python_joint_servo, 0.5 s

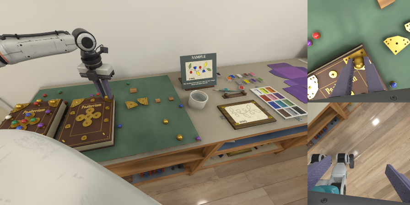R joints 152 67 -116 119 -55 107 -119, 311 -309 295, 0 0 -100, -17 -98 0, 128. L joints 116 77 -119 102 95 -86 41, 415 441 87, 0 0 -100, 31 -95 0, 24. Torso joints 333. Base. Head 27 46. Camera 142 37 483, 62 32 -72, 46 -89 0
right.servo_j([2.657, 1.177, -2.030, 2.072, -0.955, 1.871, -2.071])
right.gripper.move(0.128)
left.servo_j([2.024, 1.349, -2.069, 1.778, 1.652, -1.494, 0.720])
left.gripper.move(0.024)
torso.move(0.333)
base.move(0.000, 0.000, 0.000)
head.move(0.473, 0.803)

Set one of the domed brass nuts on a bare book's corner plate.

right.servo_j([2.661, 1.172, -2.027, 2.065, -0.949, 1.876, -2.071])
left.servo_j([2.049, 1.344, -2.091, 1.771, 1.664, -1.500, -0.407])
left.gripper.move(0.000)
torso.move(0.330)
